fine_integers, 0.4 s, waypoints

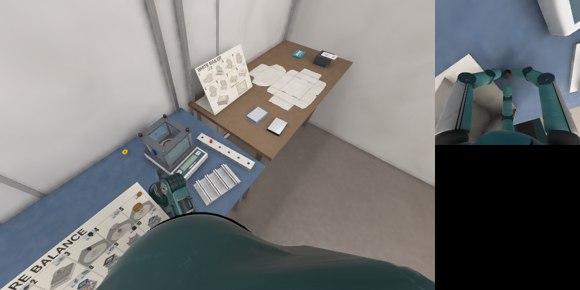R 390 108 28, 0 0 -100, -51 -86 0, 28, tips 0 -23 152, 19 11 152, -19 11 152. Base. Camera 100 -22 781, 56 -18 -81, -30 -95 0
38976,10786,2784,30277,-8318,-50,2800,0,-2258,15229,1916,1106,15225,-1922,1109,15245,0,0,0

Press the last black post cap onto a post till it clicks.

38856,10766,1876,30279,-8283,-30,2858,0,-2266,15229,1903,1152,15221,-1904,1126,15249,28,0,-3
